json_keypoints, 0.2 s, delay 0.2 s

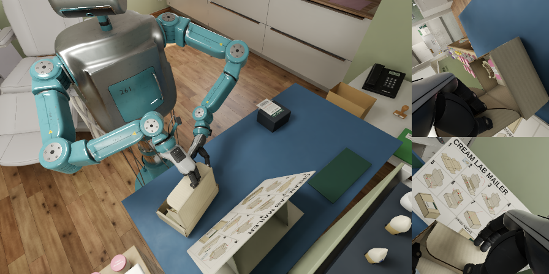R 541 -53 215, 6 1 -100, 100 7 6, 32, tips 16 24 124, 21 71 125, 4 72 126. L 515 34 126, 93 -10 -35, 16 97 16, 0, tips 15 -38 124, 21 -51 126, 4 -49 125. Base. Camera 902 -220 898, -52 36 -77, 62 78 -6
{"right": {"points": [533.6, -53.3, 335.0, 514.8, -54.6, 213.6, 566.9, -50.8, 216.8], "thumb": [15.6, 24.1, 124.1], "index": [21.4, 71.2, 125.5], "middle": [4.3, 71.6, 125.6]}, "left": {"points": [403.0, 45.4, 168.2, 516.3, 43.3, 127.2, 513.0, 23.9, 124.0], "thumb": [15.3, -38.4, 123.6], "index": [20.5, -51.1, 125.7], "middle": [4.4, -48.8, 125.0]}, "base": [0.0, 0.0, 0.000]}

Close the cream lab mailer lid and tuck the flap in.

{"right": {"points": [539.9, -51.9, 319.4, 514.4, -53.2, 199.4, 565.0, -49.7, 199.4], "thumb": [17.5, 25.6, 124.1], "middle": [4.1, 71.8, 125.9]}, "left": {"points": [403.5, 44.9, 168.2, 516.8, 42.8, 127.5, 513.5, 23.3, 124.2], "thumb": [13.3, -65.2, 110.6], "index": [18.5, -30.4, 114.8], "middle": [4.9, -41.3, 120.8]}, "base": [0.2, 0.1, 0.000]}
